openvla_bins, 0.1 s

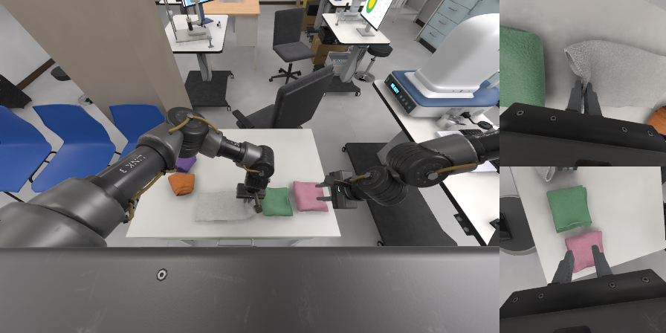R 251 91 592, -31 21 93, 0 -97 23, 34. L -12 150 741, -17 53 83, -98 -8 -15, 7. Base. Camera 1542, 0 -53 -85

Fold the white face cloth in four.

128 128 128 128 128 128 78 124 125 122 128 133 125 10 128 128 128
